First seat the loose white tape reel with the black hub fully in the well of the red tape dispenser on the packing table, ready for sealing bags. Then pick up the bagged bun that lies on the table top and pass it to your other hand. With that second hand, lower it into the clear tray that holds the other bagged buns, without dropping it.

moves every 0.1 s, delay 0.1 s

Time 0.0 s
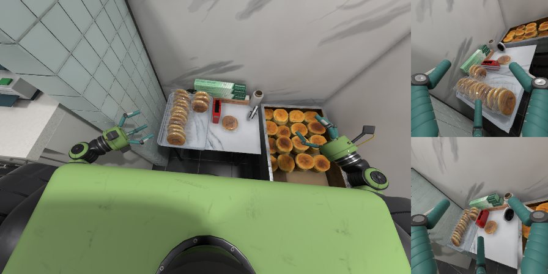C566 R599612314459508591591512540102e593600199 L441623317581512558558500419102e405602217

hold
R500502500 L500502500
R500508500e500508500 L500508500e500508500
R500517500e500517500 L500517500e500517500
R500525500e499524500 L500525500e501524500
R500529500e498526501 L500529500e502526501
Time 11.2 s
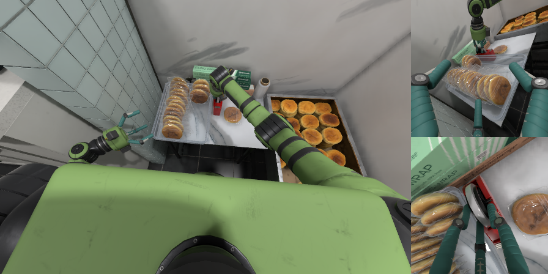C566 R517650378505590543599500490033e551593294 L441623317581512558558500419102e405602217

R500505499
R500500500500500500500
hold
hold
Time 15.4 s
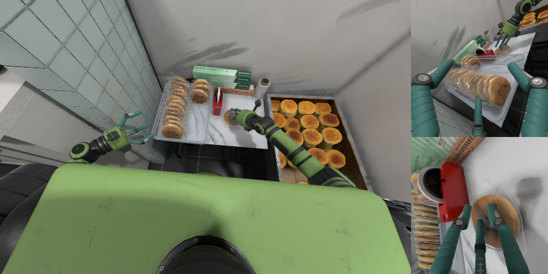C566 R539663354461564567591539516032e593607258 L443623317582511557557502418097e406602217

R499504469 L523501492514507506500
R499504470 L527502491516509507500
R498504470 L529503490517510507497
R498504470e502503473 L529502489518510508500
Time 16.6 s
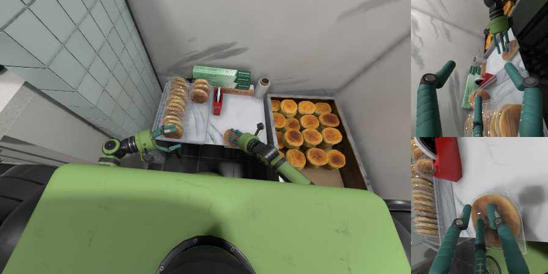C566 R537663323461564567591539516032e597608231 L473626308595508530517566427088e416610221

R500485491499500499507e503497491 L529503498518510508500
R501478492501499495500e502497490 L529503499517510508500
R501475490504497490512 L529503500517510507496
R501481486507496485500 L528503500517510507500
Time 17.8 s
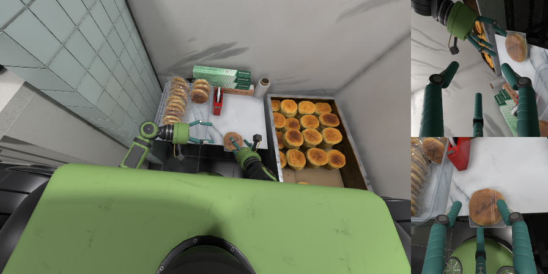C566 R538653306484561577594487530071e593606211 L506629307596527502474596488080e424618240

R501501482509496483504 L513502500509504504497
R501511484508497484500 L507501500505502503500
R501521487506497487500
R500525492503498492500
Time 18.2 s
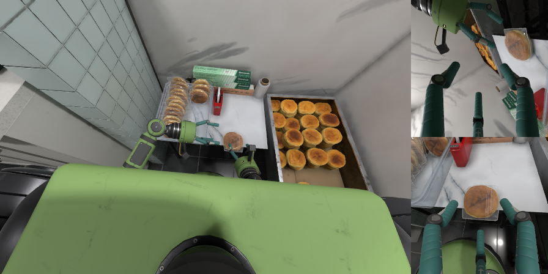C566 R538655300493555583587463532080e587605201 L511630308595531500469595500077e426618244

R500522496
R500514498
R500507499500500500500
R500501500
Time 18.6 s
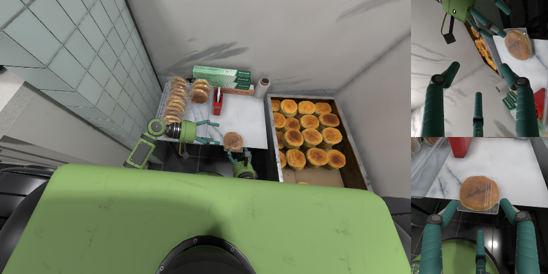C566 R539662298495554584585458532080e582606199 L511630308595531500469595500077e426618245

hold
hold
hold
R499504508
R499507516
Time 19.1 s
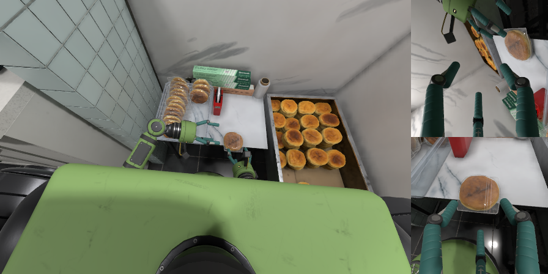C566 R538662298495554584585458532080e582606199 L511630308595531500469595500077e426618245

R499511523
R499512525
R499511523
R499508518
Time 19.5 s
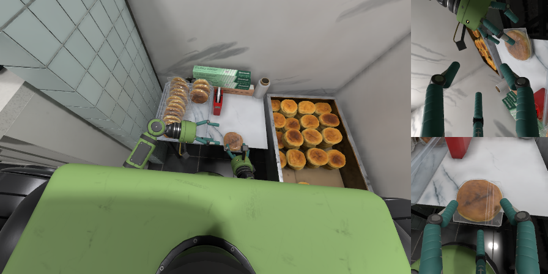C566 R538666306495554584585458532080e581610205 L511630307595531500469595500077e426618245

R499504510500500500500
hold
hold
R500500500500500500460
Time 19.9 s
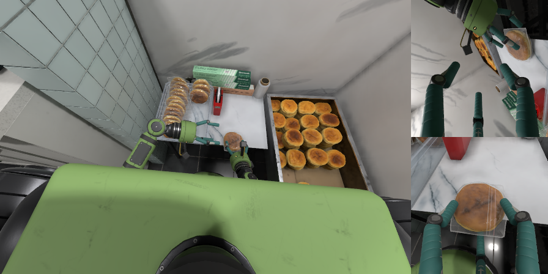C566 R538667310495554584585458532080e580612209 L511630307595531500469595500077e426618245

R500500500500500500460
R500500500500500500460
R500500500500500500460
R500500500500500500490
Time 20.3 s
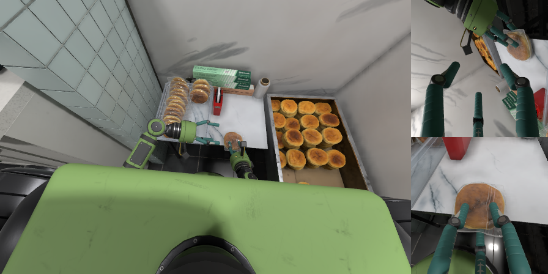C566 R538667310495553584585458532031e580612209 L511630308595531500469595500077e426618245

R500501500500500500490
R500501500500500500490
R500501500500500500490
R500501500499500500497
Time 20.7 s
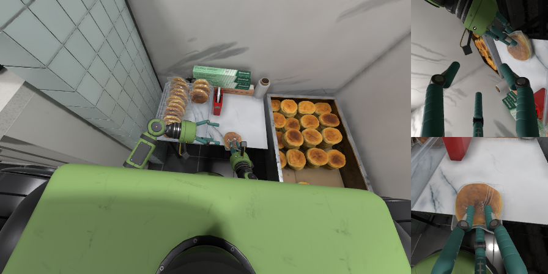C566 R538667310495553585585458532025e580612209 L511630308595531500469595500077e426618245

hold
hold
hold
hold
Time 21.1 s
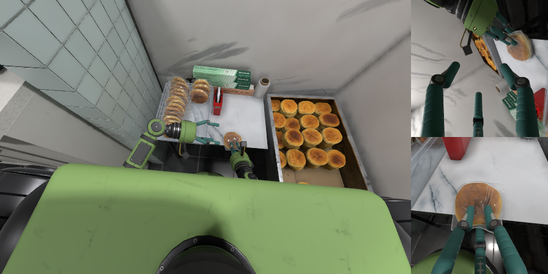C566 R538667310495554584585458532020e580612210 L511630308595531500469595500077e426618245

hold
R500501500500500500496
R500501500500500500509
hold
R500494498
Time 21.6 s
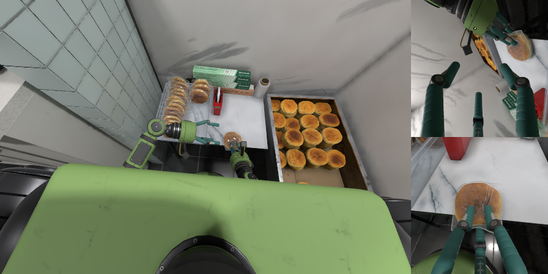C566 R538667310495553584585458532022e580612209 L511630308595531500469595500077e426618245

R500484496
R501469494501498500500
R502456492503495501500
R503454492505490502500e535479493
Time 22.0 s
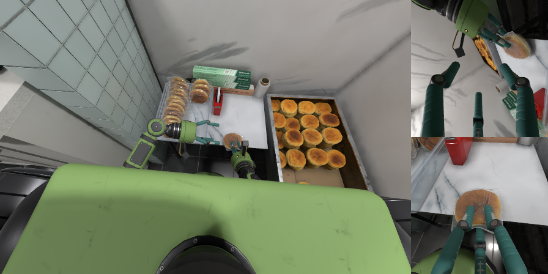C566 R538660308494553585585458533021e583611208 L511630307595531500469595500077e427618245

R503462493508485504500
R504472496510482504500
R504477496510481505500
R504479496510481505500
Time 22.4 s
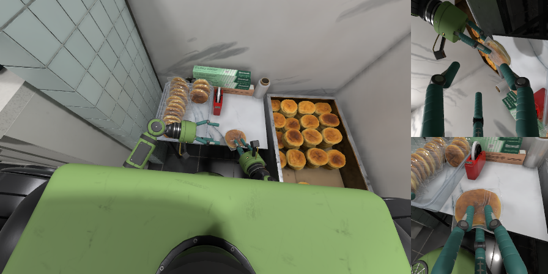C566 R539646306475544586579458544021e596602206 L511630308595531500469595500077e426618245

R503479495510480505500
R503480495510480504500
R504480495510481504500
R504481495509482504500
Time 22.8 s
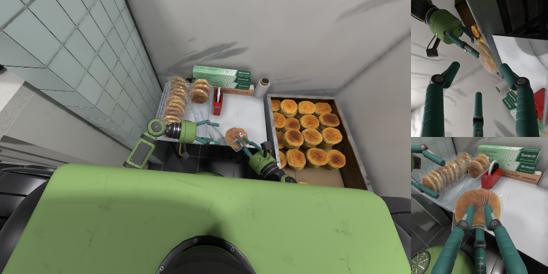C566 R541638304451531581569456558021e604594204 L511630307595531500469595500077e426618245

R504482494509483504500
R503485495508485504500e498501498
R502489497506489503500e500501502
R501492499504493502500e502501503
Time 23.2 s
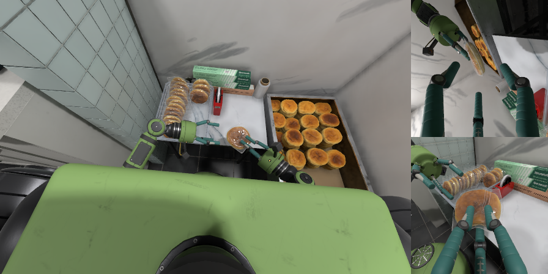C566 R542632302433520572558453566021e601594200 L511630308595531500469595500077e426618245

Re500501501
hold
hold
hold
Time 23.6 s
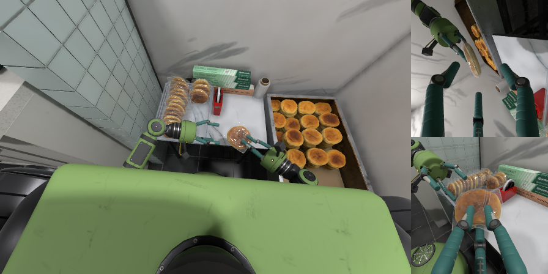C566 R542631302430517570555451568021e602594201 L511630308595531500469595500077e426618245

hold
hold
hold
hold
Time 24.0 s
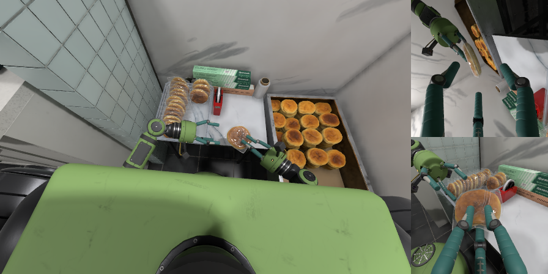C566 R542631302430517570555452568021e602594201 L511630308595531500469595500077e426618245

L507500500
L515500501500500500497
L525501502
L530502502
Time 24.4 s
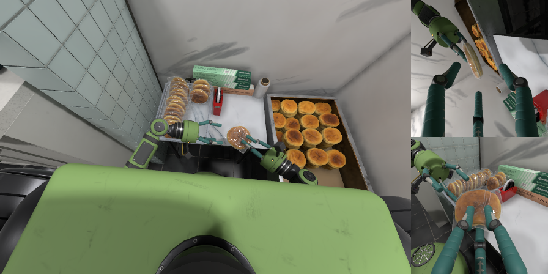C566 R542631302430517570555452568021e602594201 L514630308595531500469595500074e428619245

L531502502
L528501501500500500496
L523501500
L517501500
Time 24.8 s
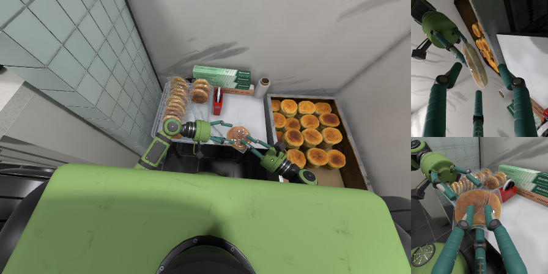C566 R542631302430517570556452568021e602594201 L526631308595531500469595500070e435620248

L510501500e510501499
L504500500
hold
L499500500500500500460
